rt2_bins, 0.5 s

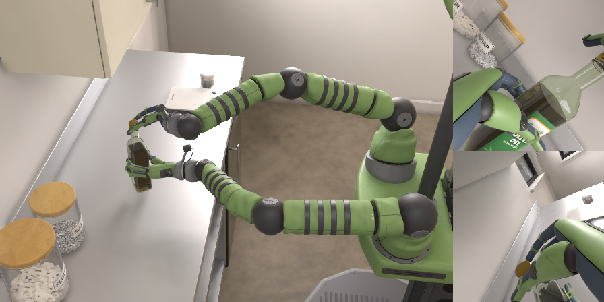R 936 -45 284, 88 3 -47, 3 -100 0, 33, tips 16 6 146, 15 75 144, 7 34 79. L 935 -62 131, 77 -62 -14, -63 -78 0, 65, tips 15 -5 147, 23 -84 145, 6 -85 146. Camera 438 1355 1400, 10 -76 -64, -99 -13 0

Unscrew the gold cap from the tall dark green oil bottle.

0 130 128 127 128 128 128 206 128 133 128 128 123 128 128 128 129 128 128 128 128 128 128 149 128 128 128 128 128 128 128 128 128
